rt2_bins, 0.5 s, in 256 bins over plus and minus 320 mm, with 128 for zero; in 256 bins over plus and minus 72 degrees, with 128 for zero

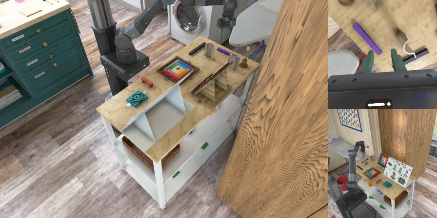R 599 416 1011, 0 -1 -100, -52 -86 0, 38. Base. Camera 1271 -834 1949, -45 44 -78, 73 68 -4

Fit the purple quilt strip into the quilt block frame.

0 132 148 96 128 128 169 168 128 128 128
